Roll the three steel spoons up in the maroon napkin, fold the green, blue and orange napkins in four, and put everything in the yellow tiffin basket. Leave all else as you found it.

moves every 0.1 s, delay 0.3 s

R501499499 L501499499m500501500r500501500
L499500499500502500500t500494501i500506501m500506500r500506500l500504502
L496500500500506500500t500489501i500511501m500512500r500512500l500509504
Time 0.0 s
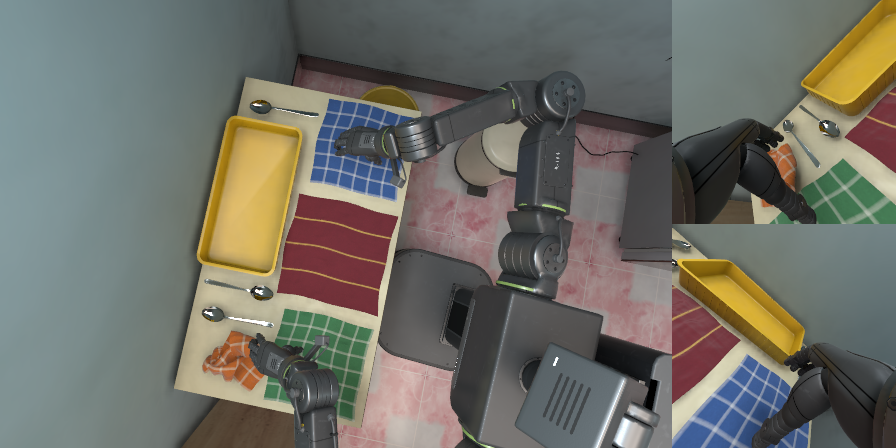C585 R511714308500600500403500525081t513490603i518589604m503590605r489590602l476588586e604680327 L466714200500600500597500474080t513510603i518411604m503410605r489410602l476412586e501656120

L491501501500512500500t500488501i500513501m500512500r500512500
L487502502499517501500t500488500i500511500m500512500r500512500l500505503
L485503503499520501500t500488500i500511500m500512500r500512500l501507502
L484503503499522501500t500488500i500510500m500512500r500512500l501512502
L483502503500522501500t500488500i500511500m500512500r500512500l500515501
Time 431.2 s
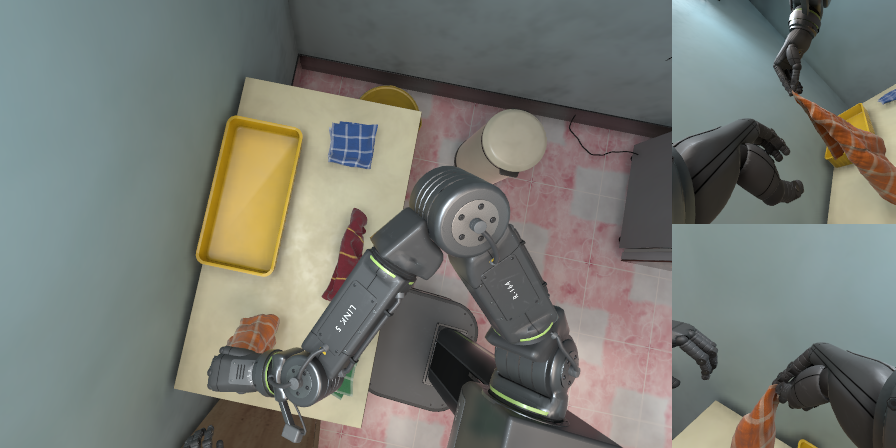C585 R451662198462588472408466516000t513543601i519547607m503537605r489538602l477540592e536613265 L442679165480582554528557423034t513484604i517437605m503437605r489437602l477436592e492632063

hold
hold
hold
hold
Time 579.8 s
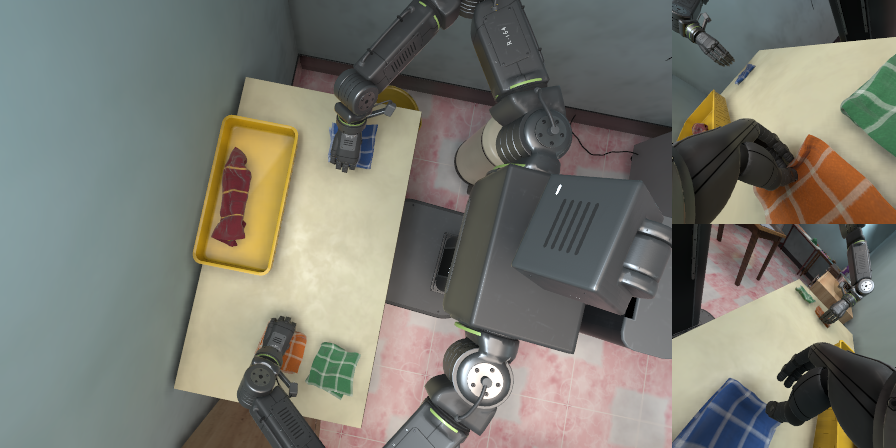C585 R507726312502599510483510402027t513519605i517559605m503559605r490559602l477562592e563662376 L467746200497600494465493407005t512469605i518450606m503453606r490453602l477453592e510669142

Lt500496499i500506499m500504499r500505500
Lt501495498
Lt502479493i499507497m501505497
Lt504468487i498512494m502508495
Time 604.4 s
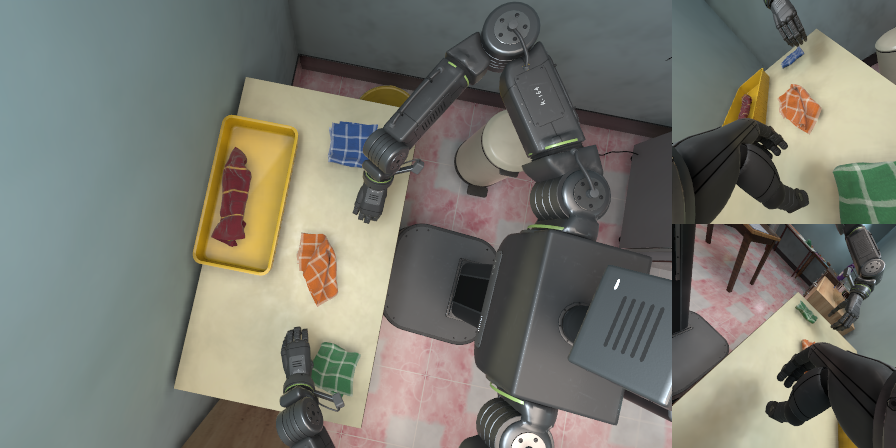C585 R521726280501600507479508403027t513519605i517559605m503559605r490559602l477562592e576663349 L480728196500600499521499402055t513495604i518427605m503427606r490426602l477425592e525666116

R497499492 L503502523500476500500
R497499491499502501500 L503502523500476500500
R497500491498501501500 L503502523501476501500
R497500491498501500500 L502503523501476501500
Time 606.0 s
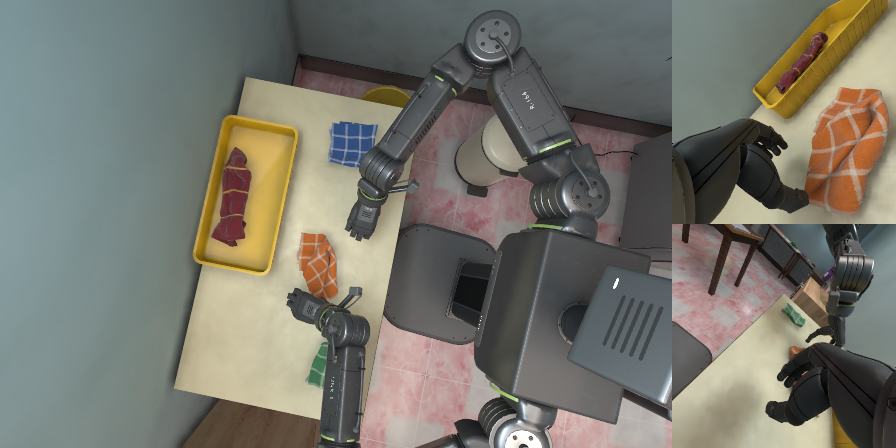C585 R517726269500600500472501404027t513519605i517559605m503559605r490559602l477562592e568663346 L483736224500600500595500469055t513495604i518427605m503427606r490426602l477425592e505674142

hold
hold
L500503499
L500508499
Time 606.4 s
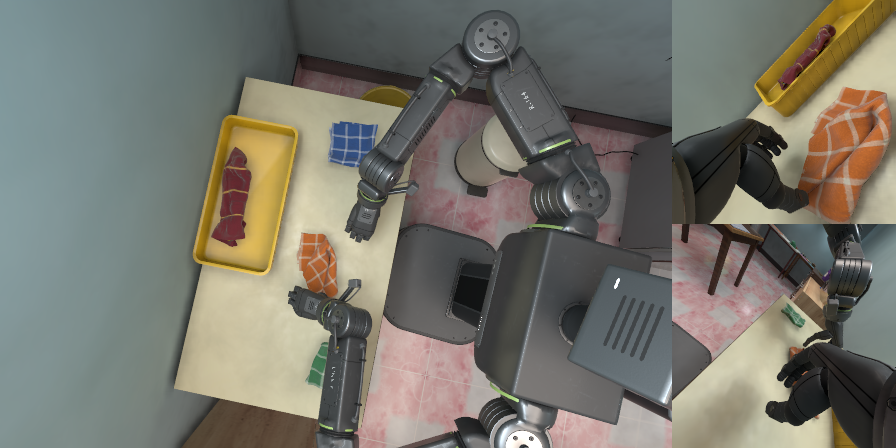C585 R516726269500600500472500404027t513519605i517559605m503559605r490559602l477562592e568663346 L483737225500600500597500475055t513495604i518427605m503427606r490426602l477425592e504674145

L500511499
L500512499
L500512499
L500513499
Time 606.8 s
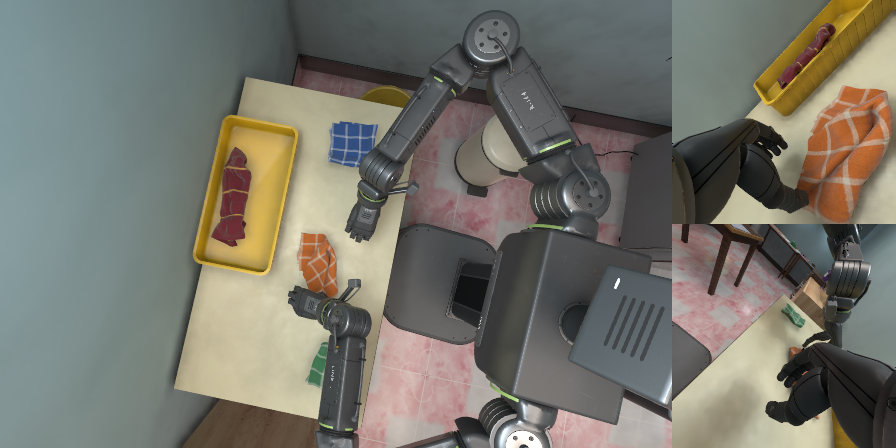C585 R516726269500600500472500404027t513519605i517559605m503559605r490559602l477562592e568663346 L483739225500600500597499475055t513495604i518427605m503427606r490426602l477425592e504674146

L500513499
L500512499
L501508499
L501504500
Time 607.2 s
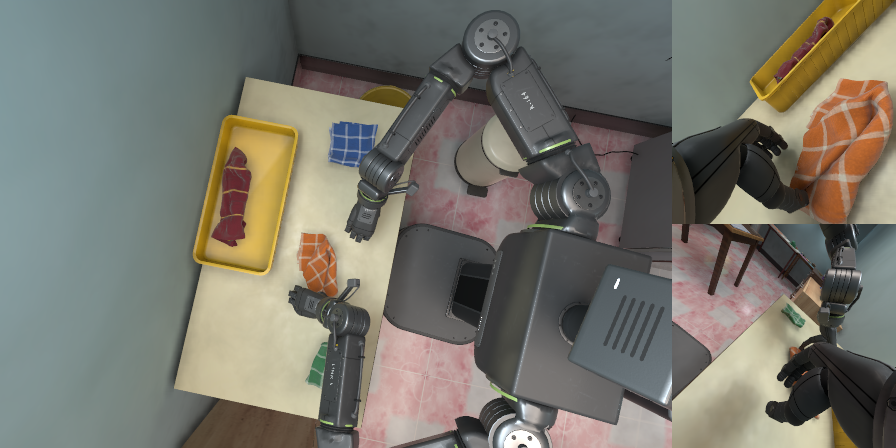C585 R516726269500600500472500404027t513519605i517559605m503559605r490559602l477562592e568663346 L482743225500600500597500475055t513495604i518427605m503427606r490426602l477425592e504676146

hold
hold
hold
Lt500494500i500506500m500506500r500506500l500505500
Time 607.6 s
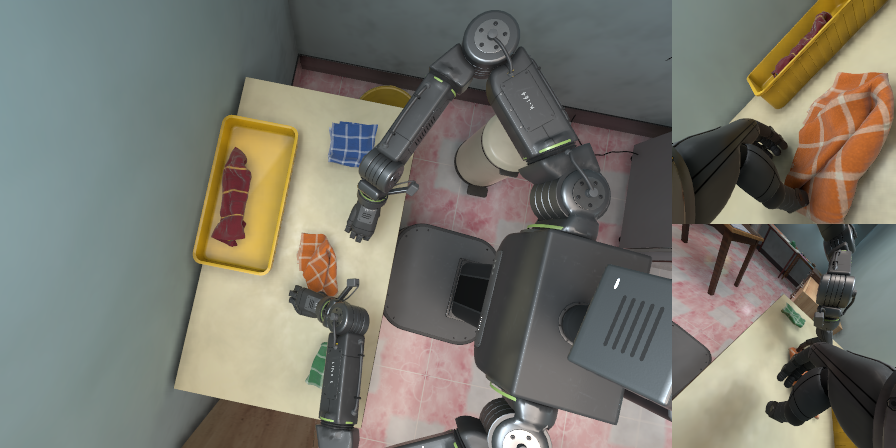C585 R516726269500600500472500404027t513519605i517559605m503559605r490559602l477562592e568663346 L482746225500600500597500475055t513495604i518427605m503427606r490426602l477425592e504678146

L500499500t500488500i500512500m500511500r500512500l500511500
L498499500t500488500i500512500m500512500r500512500l500510500
L497499501t500499500i500501500m500501499r500506500
L497500501t500492499i500504500m500502499r500505500l499505499
L497500501t499500500i500503500m500503500r500502500l500499500
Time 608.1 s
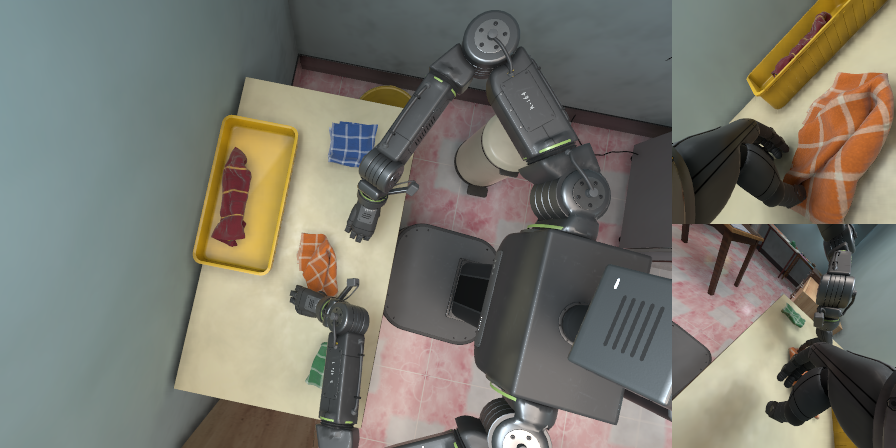C585 R516726269500600500472500404027t513519605i517559605m503559605r490559602l477562592e568663346 L482746225500600500597500475044t513490605i518433605m503432606r490432602l477431593e504678146

L497500501t500496500i500505500r500502500l500502500
L497499501t500497500m500501500r500503500l500503500
L497499501t501484497i500508499m500503499r500504500l500506500
L497499501t500498500i500502500m500501500r500501500l500502500
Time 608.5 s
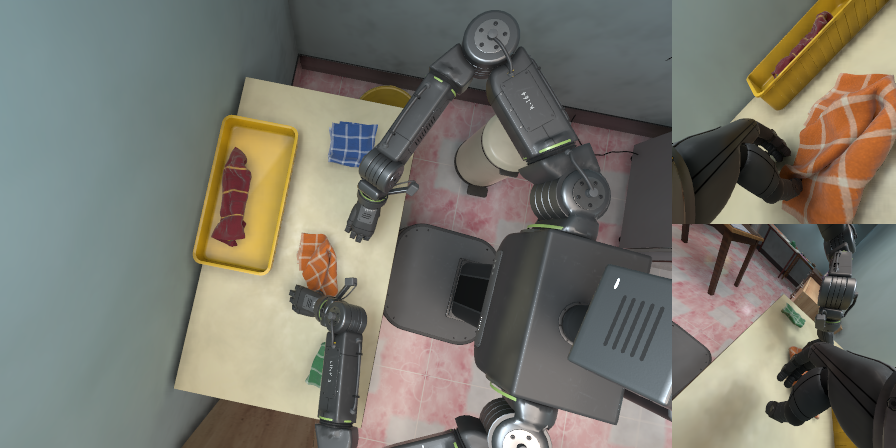C585 R516726269500600500472500404027t513519605i517559605m503559605r490559602l477562592e568663346 L481746226500600500597500475030t513482604i518440605m503439605r490440602l477437592e504678147

L497499501t500503500i500498500m500501500r500498500l500498500
hold
L498499500
L499500500
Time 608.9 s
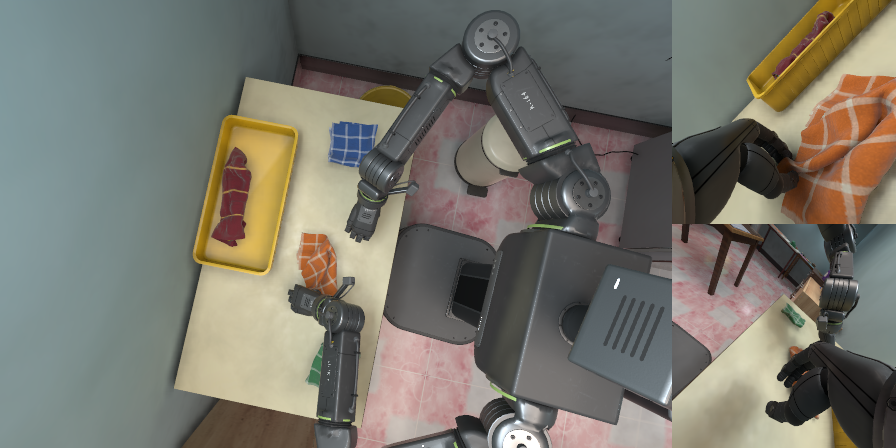C585 R516726269500600500472500404027t513519605i517559605m503559605r490559602l477562592e568663346 L480746226500600500597500475019t513475604i518445605m503441605r490443602l477442592e504678147

hold
hold
hold
L499499500t500498500i500502500m500502500r500502500l500503500
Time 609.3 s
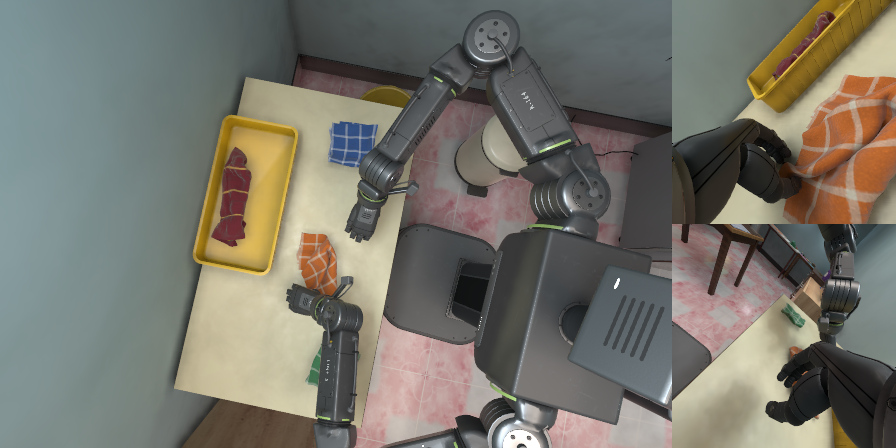C585 R516726269500600500472500404027t513519605i517559605m503559605r490559602l477562592e568663346 L479746226500600500597500475026t513480604i518441605m503441605r490441602l477439592e504678148

L498499501t500496500i500505500m500505500r500505500l500505500
L497499501
L497499502i500505500m500505500r500505500l500505500
L497500502t500497500i500505500m500505500r500505500l500506500
L497500502i500505500m500505500r500505500l500506500
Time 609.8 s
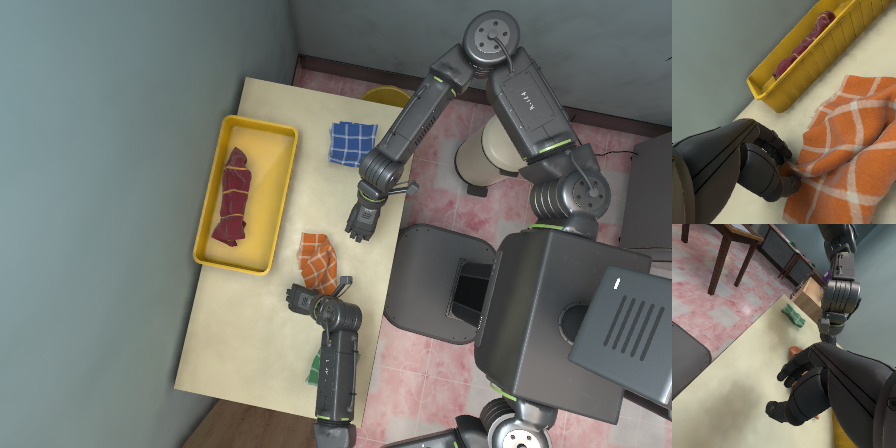C585 R516726269500600500472500404027t513519605i517559605m503559605r490559602l477562592e568663346 L478746226500600500597500475022t513478604i518443605m503443605r490443602l477442592e504678148

L496500501t500497500i500505500m500505500r500505500l500506500
L497500501t500497500i500505500m500505500r500505500l500506500
L498500501t500497500i500505500m500505500r500505500l501506500
Lt500496500i500506500m500505500r500505500l501506500
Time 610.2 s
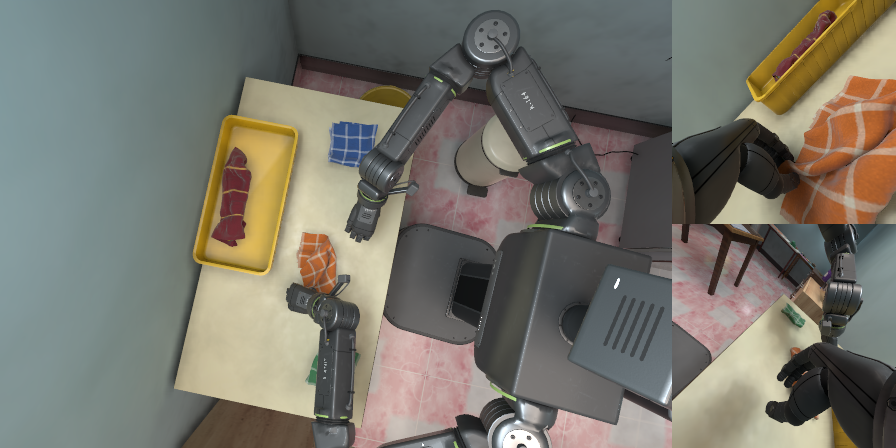C585 R516726269500600500472500404027t513519605i517559605m503559605r490559602l477562592e568663346 L477746227500600500597499475012t513475604i518450605m503450605r490450602l476449592e503678149

Li500506499m500505500r500505500l501506500
Lt500496501i500506499m500505500r500505500
Lt500496501i500505499m500505500r500505500
Lt500494500
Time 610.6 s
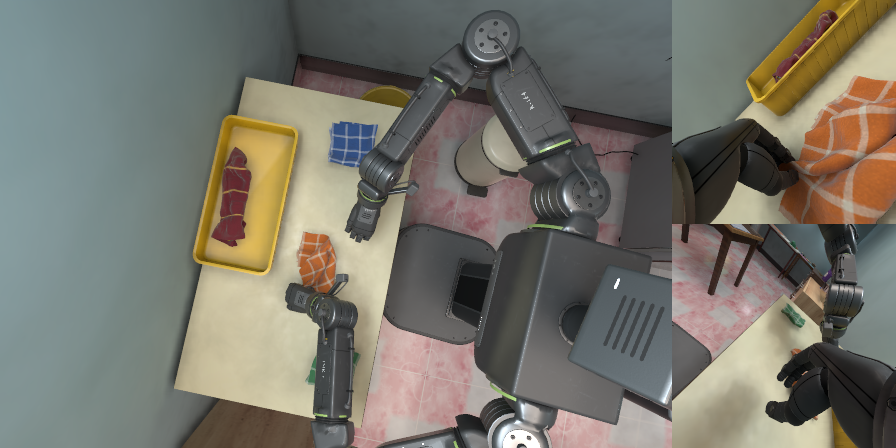C585 R516726269500600500472500404027t513519605i517559605m503559605r490559602l477562592e568663346 L476746228500600500597500475002t513471604i518456606m503456605r490456602l477457592e503678149

Lt500491499
Lt500488496i499505498m501504497
Lt502477491i498511495m501508496
Lt504467484i497517492m501511494
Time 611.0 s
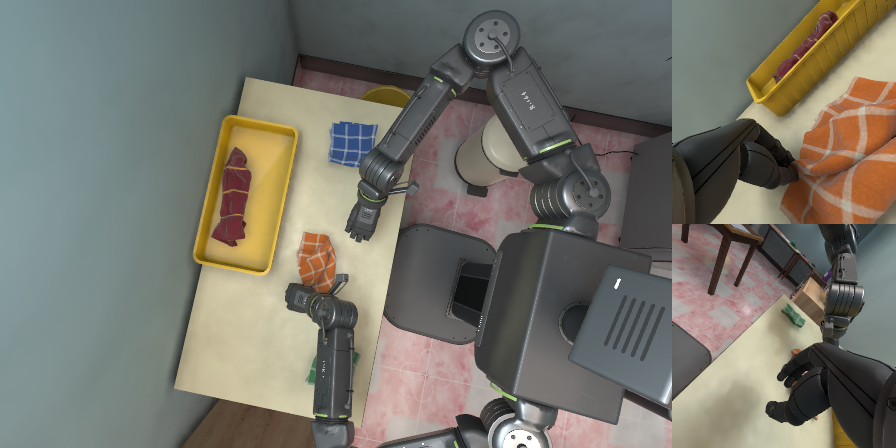C585 R517726269500600500472500404027t513519605i517559605m503559605r490559602l477562592e568663346 L476746228500600500597500475000t513470606i519459605m503459607r490461602l477460592e503678149

Lt504466483
Li495517492m501511494
Lt504466482i497517491
hold
hold
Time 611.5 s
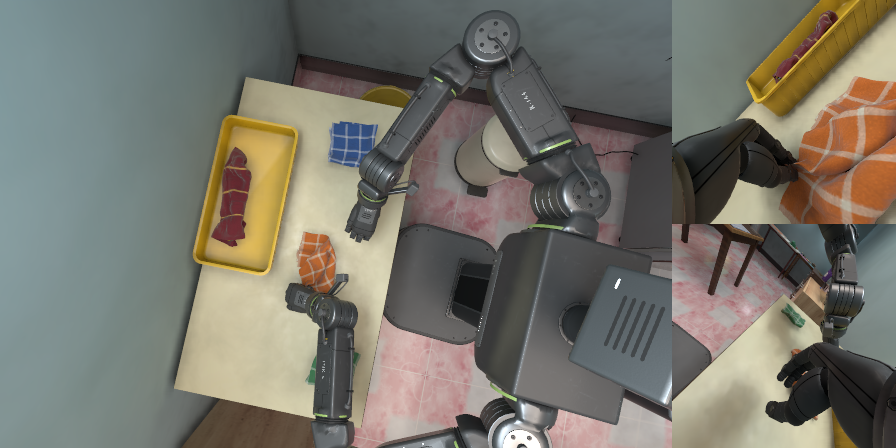C585 R517726269500600500472500404027t513519605i517559605m503559605r490559602l477562592e568663346 L476746228500600500597500475000t512470606i519460605m505459607r490462602l477460592e503678149

hold
hold
L499497499500502500500e499495500
L498493500500503500500e499493499
L497489501500505500500e499491498
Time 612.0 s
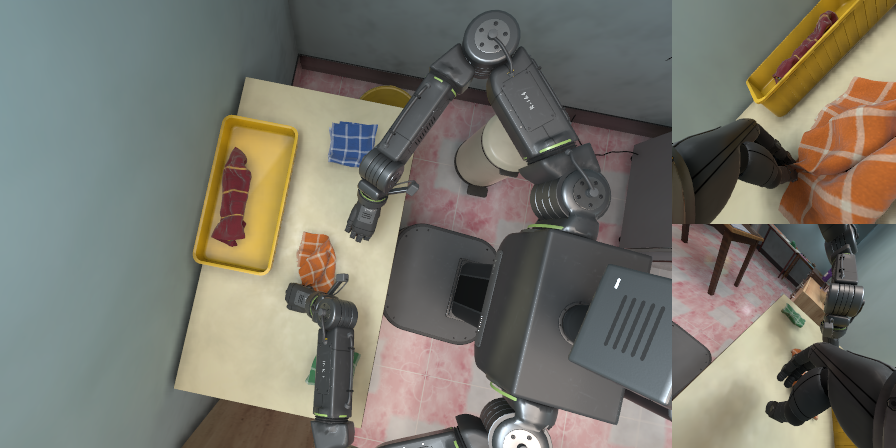C585 R517726269500600500472500404027t513519605i517559605m503559605r490559602l477562592e568663346 L476746228500600500597500475000t512469606i518459605m503459607r490462602l477460592e503678149

L498487502500505500500e499491498
L498486502500505500500e499490498
L498486501500505500500
L498490501
